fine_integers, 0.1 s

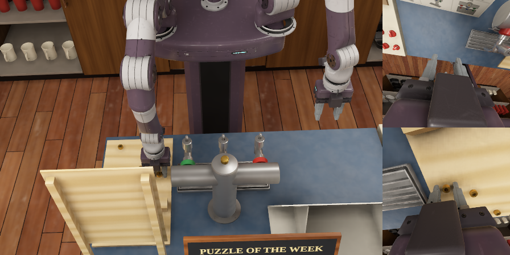R 336 -213 15, -1 0 -100, 0 -100 0, 33. L 352 315 317, -1 0 -100, -1 -100 0, 44. Base. Camera 1235 -33 1326, -64 -4 -76, 0 100 -5
33616,-21279,1482,31413,-48,-102,3318,35233,31510,31735,-31396,185,106,4373,0,0,0

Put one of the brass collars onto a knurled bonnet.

33621,-21212,1502,31414,-49,-100,18,35247,31501,31734,-31392,185,108,4373,4,7,4
